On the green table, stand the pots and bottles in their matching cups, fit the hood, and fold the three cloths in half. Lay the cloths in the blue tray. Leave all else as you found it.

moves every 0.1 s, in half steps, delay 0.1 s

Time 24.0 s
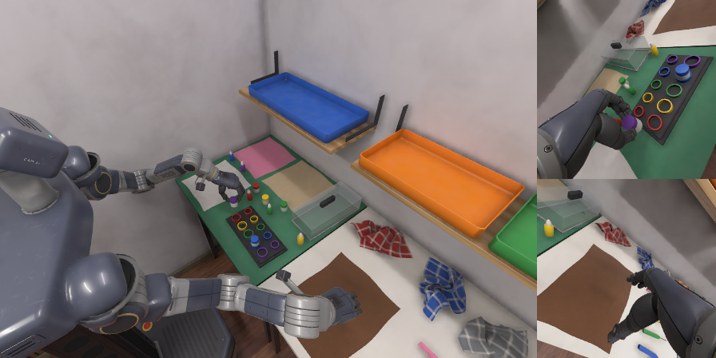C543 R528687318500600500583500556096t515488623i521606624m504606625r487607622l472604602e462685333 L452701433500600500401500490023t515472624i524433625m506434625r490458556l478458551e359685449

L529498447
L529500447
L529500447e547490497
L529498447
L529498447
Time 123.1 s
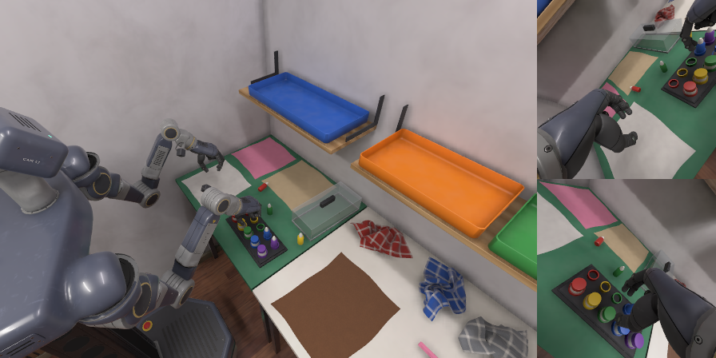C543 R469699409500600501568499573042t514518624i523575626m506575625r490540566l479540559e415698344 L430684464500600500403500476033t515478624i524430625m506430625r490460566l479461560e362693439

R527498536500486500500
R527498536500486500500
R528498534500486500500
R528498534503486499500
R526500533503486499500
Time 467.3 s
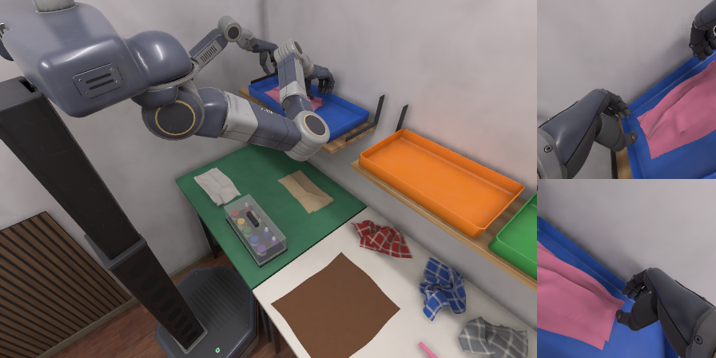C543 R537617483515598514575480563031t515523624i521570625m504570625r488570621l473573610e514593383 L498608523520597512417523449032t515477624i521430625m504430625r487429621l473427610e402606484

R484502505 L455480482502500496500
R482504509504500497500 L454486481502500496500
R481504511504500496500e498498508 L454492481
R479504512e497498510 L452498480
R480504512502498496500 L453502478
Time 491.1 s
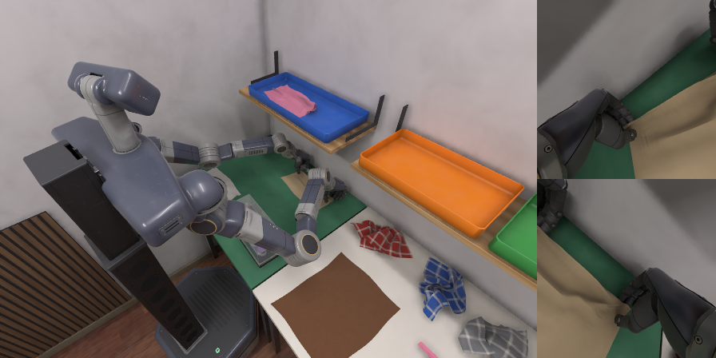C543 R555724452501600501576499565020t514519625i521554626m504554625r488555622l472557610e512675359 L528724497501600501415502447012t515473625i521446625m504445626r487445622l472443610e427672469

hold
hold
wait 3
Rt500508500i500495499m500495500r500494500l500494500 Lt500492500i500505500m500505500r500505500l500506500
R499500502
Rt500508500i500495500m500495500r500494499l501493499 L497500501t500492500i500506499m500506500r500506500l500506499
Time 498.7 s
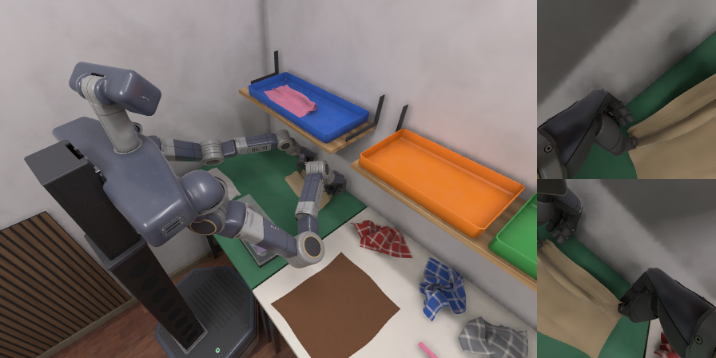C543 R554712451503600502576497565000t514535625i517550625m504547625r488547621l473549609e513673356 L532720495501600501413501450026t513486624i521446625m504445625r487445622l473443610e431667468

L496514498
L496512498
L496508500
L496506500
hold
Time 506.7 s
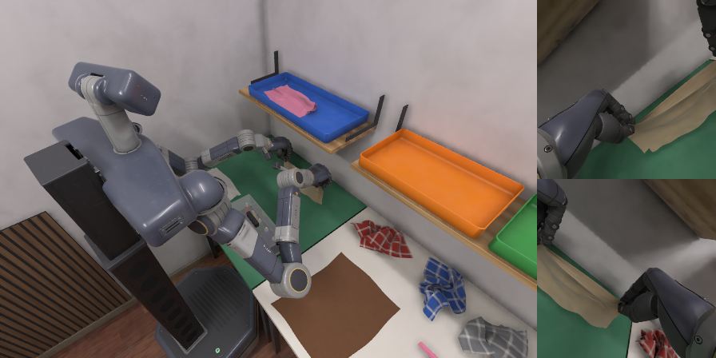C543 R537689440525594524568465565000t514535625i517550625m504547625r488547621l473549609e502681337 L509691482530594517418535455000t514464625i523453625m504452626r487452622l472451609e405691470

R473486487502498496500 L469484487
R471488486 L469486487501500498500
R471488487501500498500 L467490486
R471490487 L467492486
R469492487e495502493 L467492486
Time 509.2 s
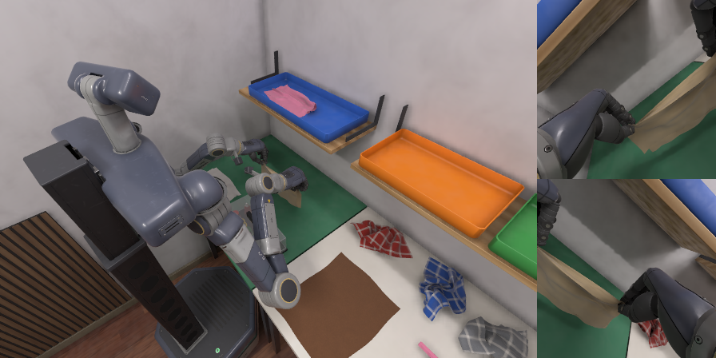C543 R514682430527593526567463564000t514535625i517550625m504547625r488547621l473549609e495685333 L484684471533593518419537455000t514464625i523453625m504452626r487452622l472451609e391700462

hold
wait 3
R498494499 L498494499
R498486499e503486499 L498488499e499486506
R498478499e501476498 L497480501e496478503
R498472499e498470499 L497472501e496472500
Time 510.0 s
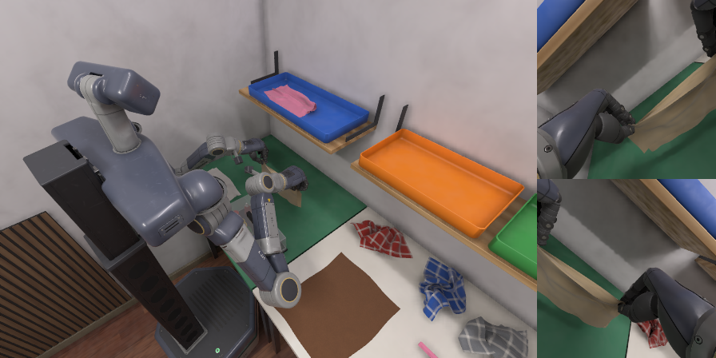C543 R514680430527593526567463565000t514535625i517550625m504547625r488547621l473549609e495684333 L485682471533593518419537455000t514464625i523453625m504452626r487452622l472451609e391699463

R496466498e500466500 L496464500e498466499
R498456499e504460502 L497456501e501460503
R498450499e508456506 L497450501e504456504
R498450499e508456506 L497452501e504456504
R498454499e504458504 L498454499e503458504
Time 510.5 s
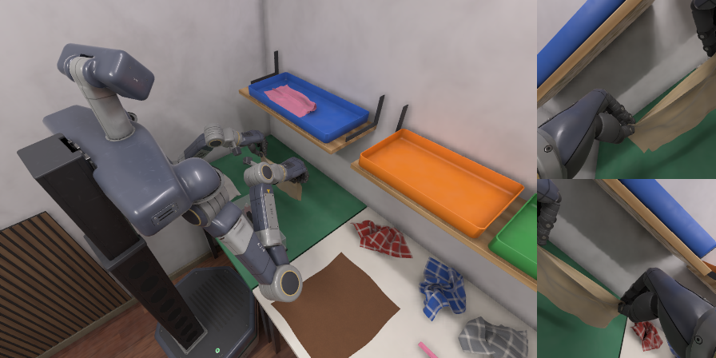C543 R514670430527593526567463565000t514535625i517550625m504547625r488547621l473549609e496674333 L485672471533593518419537455000t514464625i523453625m504452626r487452622l472451609e392689463

R498458499e502460501 L496458498e501458503
R498458499e500460500 L496460500e499460502
R498462499e498462499 L497462501e496462498
R496460498e498460499 L497460501e498460499
R496458498e500458500 L498458499e500458500
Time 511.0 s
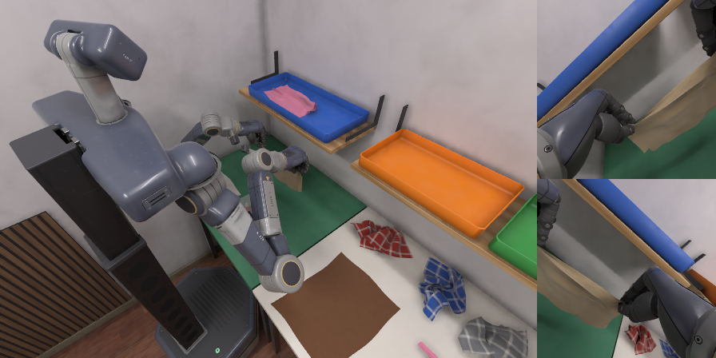C543 R514658430527593526567463565000t514535625i517550625m504547625r488547621l473549609e497662334 L485660471533593518419537455000t514464625i523453625m504452626r487452622l472451609e392677464

R498456499e502458501 L498454499e502458501
R498458499e502460501 L496458500e500460500
R498460499e500460500 L496462500e498462499
R498462499e498462499 L497462501e496462498
R498458499e500460500 L497458501e500460500
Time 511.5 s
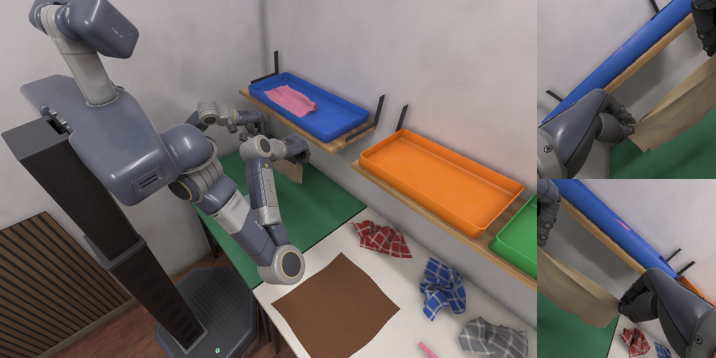C543 R514647430527593526567463565000t514535625i517550625m504547625r488547621l473549609e497651334 L484649471533593518419537455000t514464625i523453625m504452626r487452622l472451609e392666464

R498458499e502460501 L496458498e499460502
R496460498e500460500 L496460498e497460501
R496458498e500460500 L497460501e500460500
R498460499e500460500 L497460501e498460499
R498460499e500460500 L497458501e500460500
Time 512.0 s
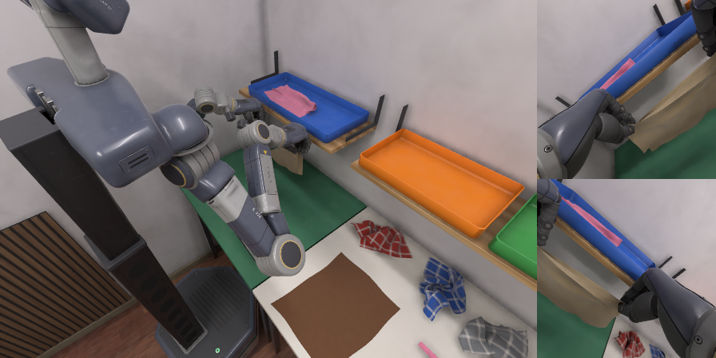C543 R514635430527593526567463564000t514535625i517550625m504547625r488547621l473549609e496640334 L485638471533593518419537455000t514464625i523453625m504452626r487452622l472451609e392655464

R498458499e502460501 L497458501e499460502
R496456498e502460501 L496458498e499460502
R496458498e500460500 L496460498e500460500
R498460499e500460500 L496460500e498460499
R498460499e500460500 L497460501e498460499
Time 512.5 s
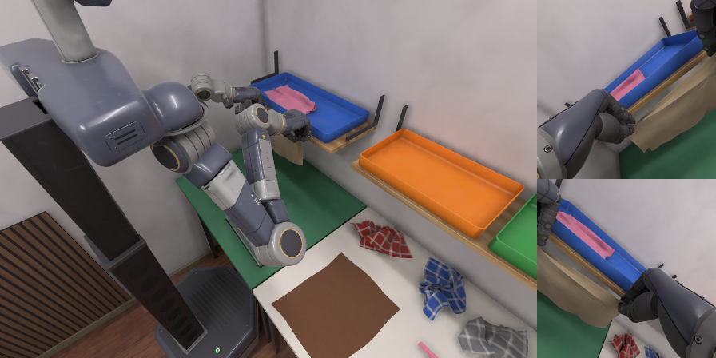C543 R514624429527593526567463565000t514535625i517550625m504547625r488547621l473549609e497629334 L485626471533593518419537455000t514464625i523453625m504452626r487452622l472451609e392643464

R498458499e502458501 L497458501e500460500
R496460498e500460500 L497460501e498460499
R496458498e500460500 L496458500e499460502
R496458498e500460500 L496460500e499460502
R498464499e496462498 L496464498e496462498
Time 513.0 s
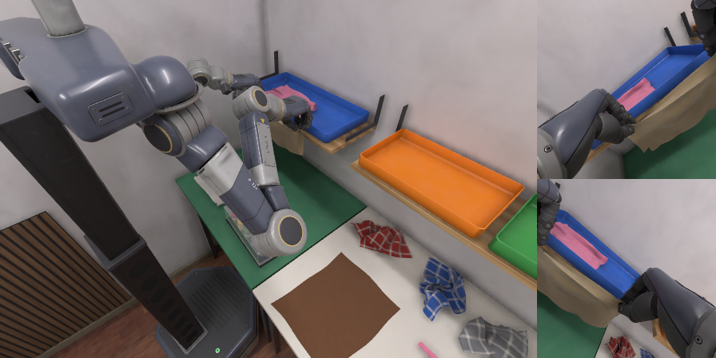C543 R514613430527593526567463564000t514535625i517550625m504547625r488547621l473549609e496617334 L485615471533593518419537455000t514464625i523453625m504452626r487452622l472451609e392632464

R498472499e490464493 L497472501e490466493
R498480499e494476495 L497480501e492476494
R496488500e498488499 L496490500e498488499
hold
R498498499
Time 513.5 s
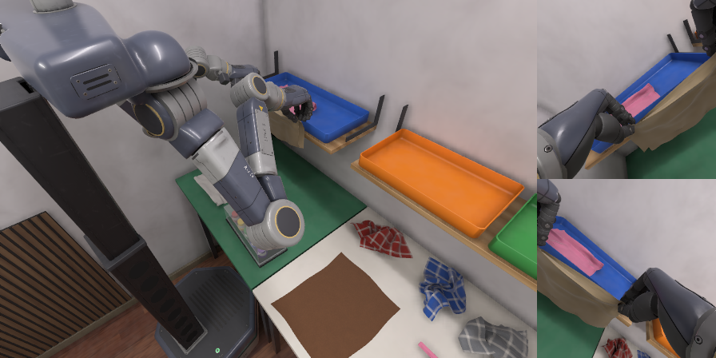C543 R514607430527593526567463564000t514535625i517550625m504547625r488547621l473549609e495610333 L485609471533593518419537455000t514464625i523453625m504452626r487452622l472451609e391625462

hold
hold
hold
hold
hold
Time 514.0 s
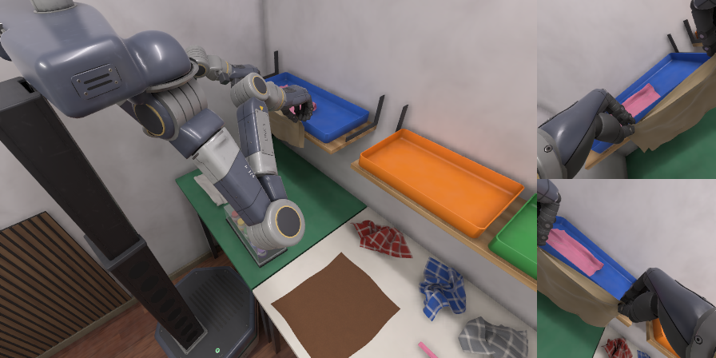C543 R515607430527593526567463565000t514535625i517550625m504547625r488547621l473549609e495610333 L485609471533593518419537455000t514464625i523453625m504452626r487452622l472451609e391625463

hold
R498494499 L497494501
R496490498 L497490501
R496486500501500498500 L497486501503500499500
R497480501 L496480500
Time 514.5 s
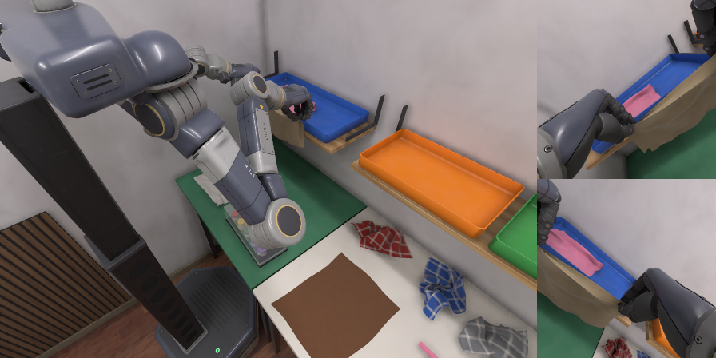C543 R514606430527593526567463565000t514535625i517550625m504547625r488547621l473549609e496609333 L485608471533593518419537455000t514464625i523453625m504452626r487452622l472451609e391624463

R498474499503500499500 L496474500502500496500
R497470501504500497500 L497470501
R497464501 L497464501502502496500
R497460501502500496500 L497460501502502496500
R497458501502500496500 L498458504502500496500
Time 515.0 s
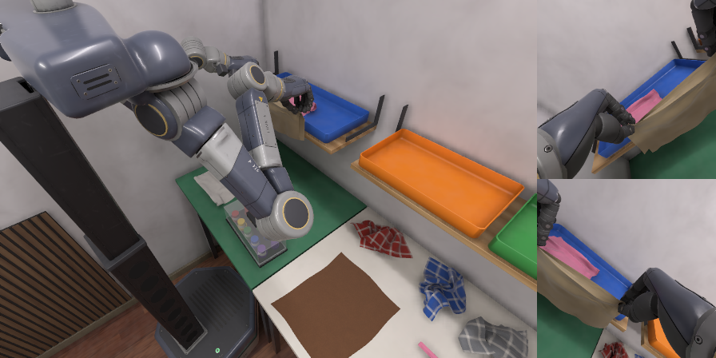C543 R515599430529592528566460564000t514535625i517550625m504547625r488547621l473549609e500607337 L485601471535592520420540456000t514464625i523453625m504452626r487452622l472451609e395622466

R498458504504500497500e535472520 L500458504502500496500
R505460507 L505460507502500496500
R512464511 L512464513
R521474517 L521474517
R528484521 L527484522
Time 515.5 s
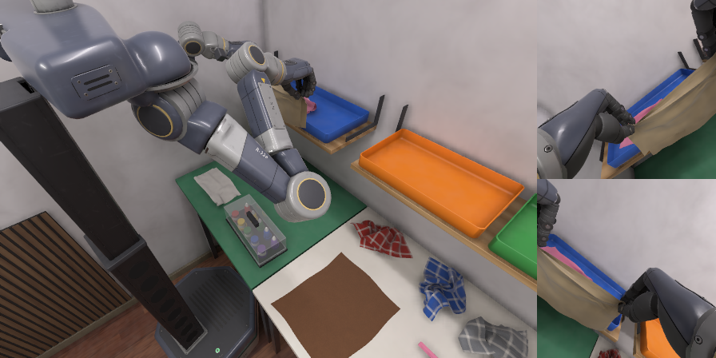C543 R516588432530591530565458563000t514535625i517550625m504547625r488547621l473549609e509600342 L487590473537590521421543457000t514464625i523453625m504452626r487452622l472451609e402616472

R531492522 L530492524499500502500
R531496522497500501500 L530496524
R531498522 L529498522499500502500
R529498522499502502500e511486510 L527498522499500502500
R526498520 L525498522499500502500
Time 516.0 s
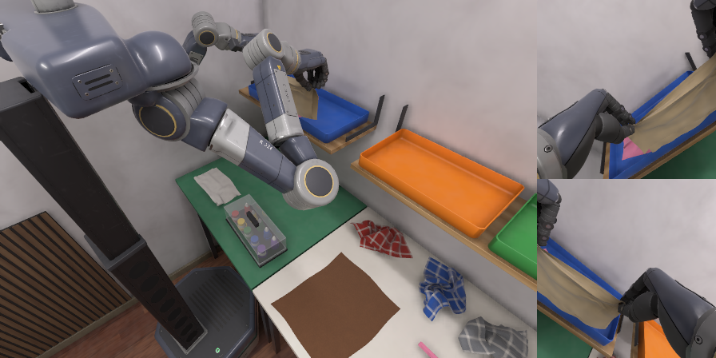C543 R526586438529591528566459563000t514535625i517550625m504547625r488547621l473549609e513596346 L496588480536591520420541456000t514464625i523453625m504452626r487452622l472451609e408611475

R522498518497500501500 L524500519
R521498515 L522500518500500500500
R520498514 L519498516499500502500
R518498513499500502500 L515498514
R516498513 L514498512
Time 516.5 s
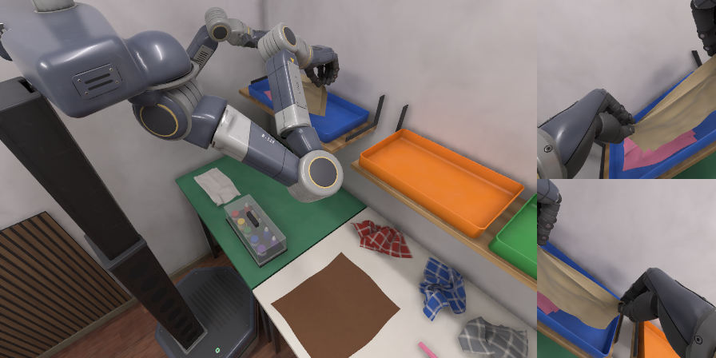C543 R533586443528592527566461564000t514535625i517550625m504547625r488547621l473549609e515594349 L503588485534592519419539456000t514464625i523453625m504452626r487452622l472451609e411607476

R512498511 L512500511500500500500
R510498507 L511498510
R508498506500500500500 L507498508500500500500e504488509
R506498505 L504498506
R503498504 L502498505
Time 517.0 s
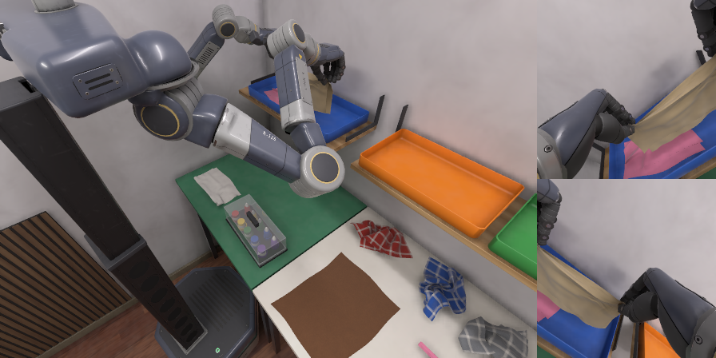C543 R537586446527593526567462564000t514535625i517550625m504547625r488547621l473549609e516593351 L508588488533592519419538456000t514464625i523453625m504452626r487452622l472451609e413604478

R501498503 L500498504
hold
hold
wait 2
R496502498 L496500500
R496506498 L496504500
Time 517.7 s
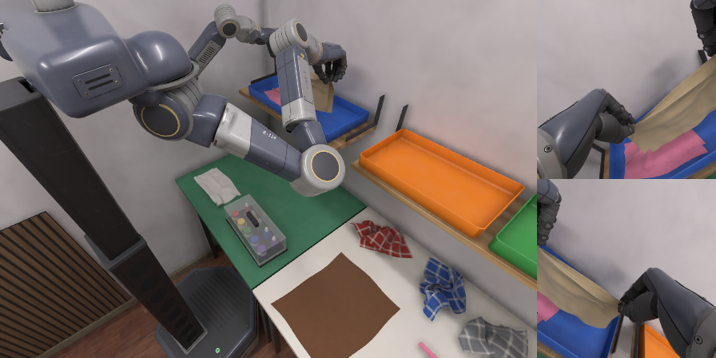C543 R538586447527593526567462564000t514535625i517550625m504547625r488547621l473549609e516592352 L509588489533592519419538456000t514464625i523453625m504452626r487452622l472451609e413604478

R496510498 L495508497499500502500
R495512497499500502500e498502495 L495510497
R493518496 L495514497
R492522498 L492516498
R492526498498500499500 L490518497
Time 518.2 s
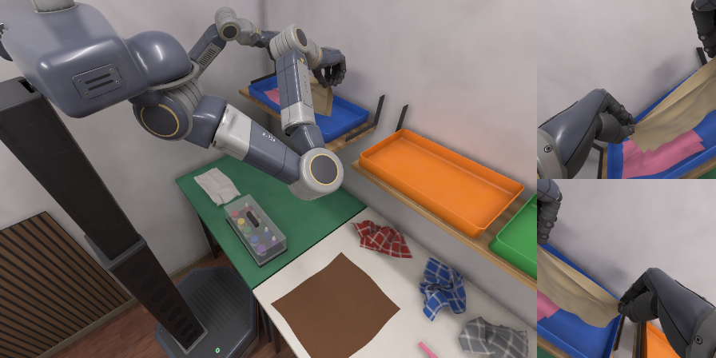C543 R538590447526593526567463564000t514535625i517550625m504547625r488547621l473549609e515594350 L509591488532593518419537455000t514464625i523453625m504452626r487452622l472451609e413605477

R495526497 L492518498
R496528498499500502500 L496522500499500502500
R499528502499500502500 L497522501
R503526504 L503522504499500502500
R506526505 L506522505
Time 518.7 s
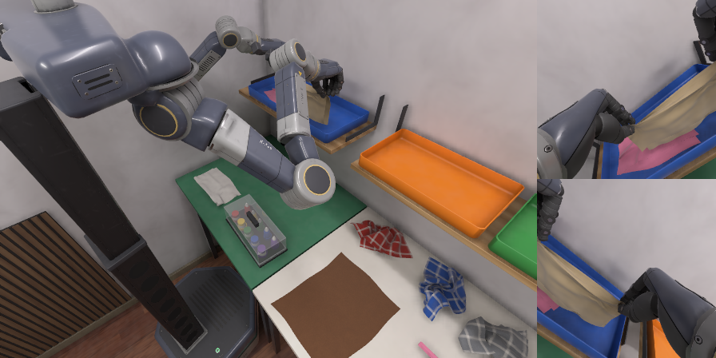C543 R537598447526593525568464564000t514535625i517550625m504547625r488547621l473549609e511599349 L508597488532593518418536455000t514464625i523453625m504452626r487452622l472451609e410608476

R510524507499500502500e498502499 L510520507499500502500
R512522508 L511520510
R513520509497500501500 L512518511
R514518512 L512520511499500502500
R512518511 L513520513
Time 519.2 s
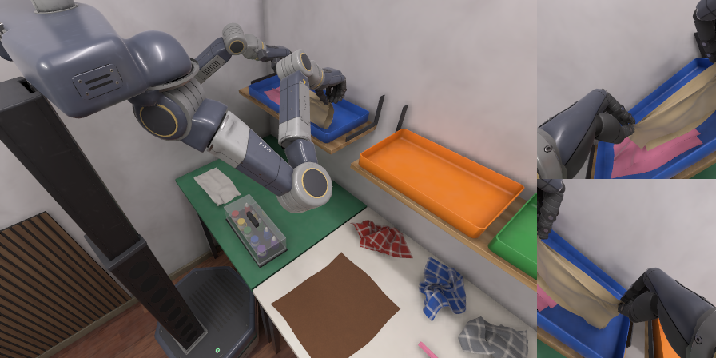C543 R541605449525594524568466565000t514535625i517550625m504547625r488547621l473549609e510601349 L511603490530594517418535455000t514464625i523453625m504452626r487452622l472451609e410609475

R512520511499500502500 L513518513
R513520509 L512518511
R513520509 L512520511499500502500
R512520511 L512520511
R514520512497500501500 L512518511
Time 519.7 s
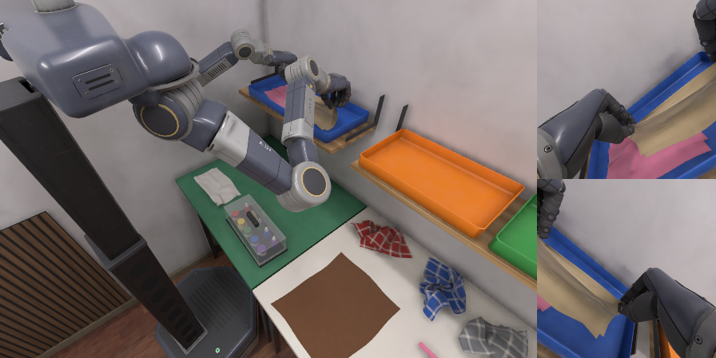C543 R546611452524594523568467565000t514535625i517550625m504547625r488547621l473549609e510602350 L516609494528594517417533455000t514464625i523453625m504452626r487452622l472451609e411608475

R514520512 L514520512499500502500
R514518512 L514518512
R515518510499500502500 L514518512
R515518510 L514516512498500499500
R514516512e506492510 L514516512
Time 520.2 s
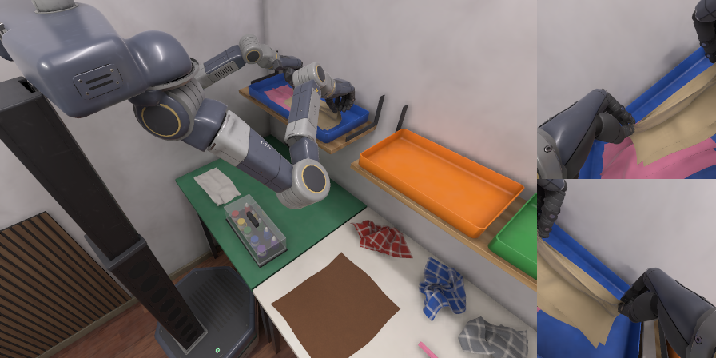C543 R551617455522595521569469566000t514535625i517550625m504547625r488547621l473549609e510603353 L521615497527595516417531454000t514464625i523453625m504452626r487452622l472451609e413607475

R514514512 L513514513499500502500
R515512510500500500500 L513512513
R515512510 L512510511
R512510511 L511510510
R510508507500500500500 L509510509
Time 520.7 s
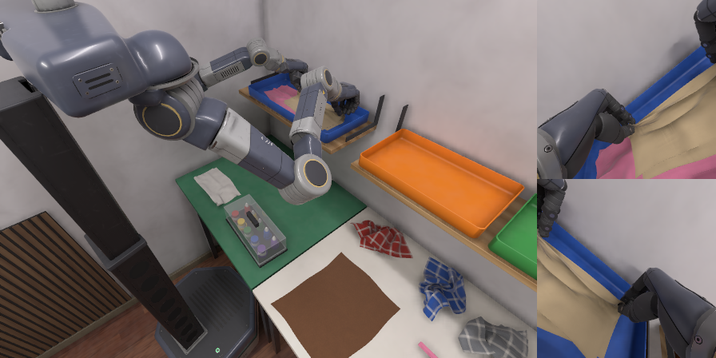C543 R556621459522595521569470566000t514535625i517550625m504547625r488547621l473549609e511601356 L526619500526595515416530454000t514464625i523453625m504452626r487452622l472451609e416604475

R508506506 L507506508
R508506506 L505504507500500500500
R504504504498500499500 L505504507
R503504504 L504504504
R503502504 L501504503
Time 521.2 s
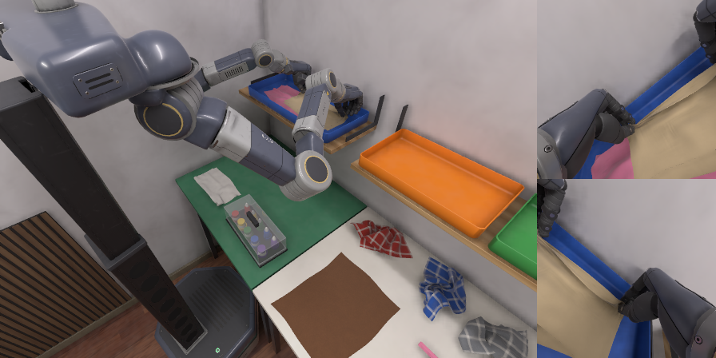C543 R559624461521595521569470566000t514535625i517550625m504547625r488547621l473549609e511601358 L529621502526595515416530454000t514464625i523453625m504452626r487452622l472451609e418602474

R501500503500500500500 L499500502
hold
R496498498 L496498500
hold
hold
R497502501 L497502501499500502500
